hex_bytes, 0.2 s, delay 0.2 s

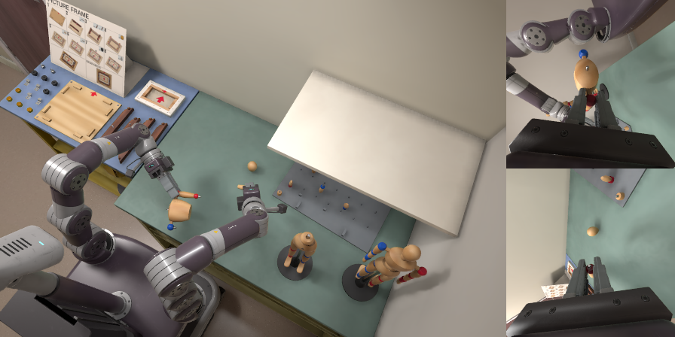R -6 1094 462, -8 67 74, 10 74 -66, 15. L -245 1072 437, 55 36 -76, 9 88 48, 20. Base. Camera 1284, 0 90 44, 100 0 0

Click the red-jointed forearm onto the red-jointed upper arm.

6DB7F379D7456888D4FFF800800800800800800FF8800800800
